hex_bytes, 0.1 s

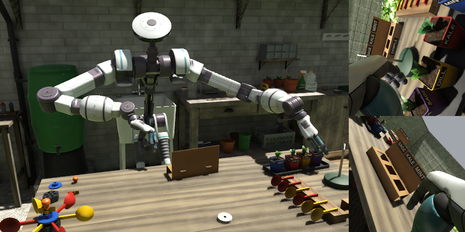R -144 586 1389, 5 93 -38, 79 -27 -55, 38, tips 21 18 153, 22 98 154, 8 54 93. L 748 576 1394, 57 82 8, 0 -10 100, 106, tips 22 3 154, 30 -121 155, 6 -125 154. Base. Camera 1502, 0 28 96, 100 1 0

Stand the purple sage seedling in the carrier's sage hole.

800800800800800800AF88008008008008008008008008008467F186280080080043E8017CF806800830802800831800800800800
